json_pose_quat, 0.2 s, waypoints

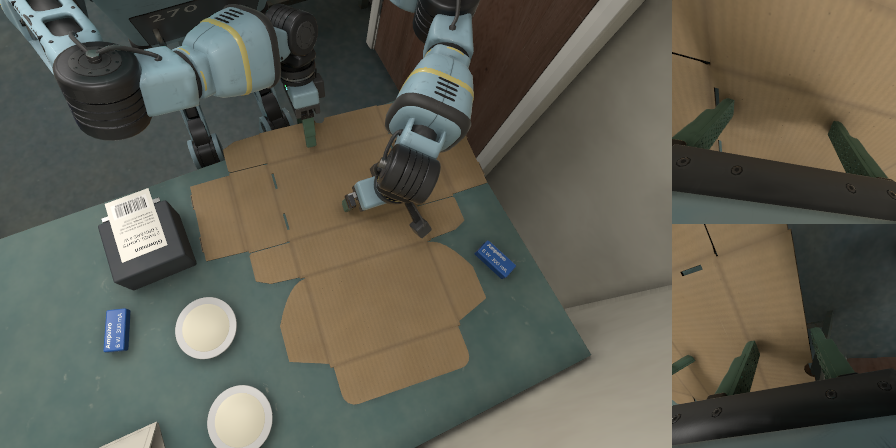R 391 109 10, 36 -3 -93, -93 10 -36, 60. L 583 175 17, -26 2 -97, -7 -100 0, 110. Base. Camera 820 -53 738, -28 18 -94, 41 91 5
{"right": {"position": [0.391, 0.109, 0.010], "rotation": [0.126, -0.656, 0.732, -0.135], "gripper": 0.060}, "left": {"position": [0.583, 0.175, 0.017], "rotation": [0.005, -0.991, 0.034, 0.129], "gripper": 0.110}, "base": [0.000, 0.000, 0.000]}

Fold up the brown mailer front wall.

{"right": {"position": [0.403, 0.107, 0.037], "rotation": [0.135, -0.655, 0.730, -0.144]}, "left": {"position": [0.583, 0.174, 0.001], "rotation": [0.004, -0.990, 0.037, 0.133]}}
